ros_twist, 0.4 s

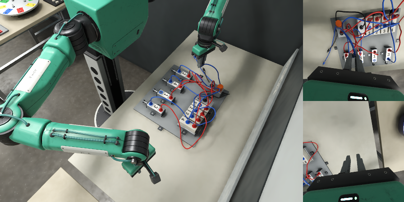R 566 -440 214, 1 1 -100, -12 -99 -1, 20. L 491 139 235, 6 -1 -100, -29 -96 -1, 11. Base. Camera 731 -589 956, -35 45 -82, 80 60 -1

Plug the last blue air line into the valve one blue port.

right_twist: {linear: {x: -0.001, y: -0.001, z: 0.000}, angular: {x: 0.00, y: 0.00, z: 0.00}}
right_gripper: {position: 0.020}
left_twist: {linear: {x: 0.139, y: -0.171, z: -0.112}, angular: {x: -0.22, y: -0.81, z: 0.08}}
left_gripper: {position: 0.000}
cmd_vel: {linear: {x: 0.000, y: 0.000}, angular: {z: 0.000}}
